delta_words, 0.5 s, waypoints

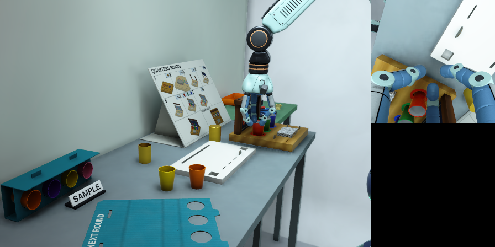R 223 289 1097, 1 100 1, -87 1 49, 23, tips 0 -20 146, 17 10 147, -17 9 146. Base. Camera 398, 0 26 96, 100 -1 0

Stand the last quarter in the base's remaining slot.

R left 52 down 45 near 50 ccw 1 tipleft 1t500500500i500500500m500500500 B500500500
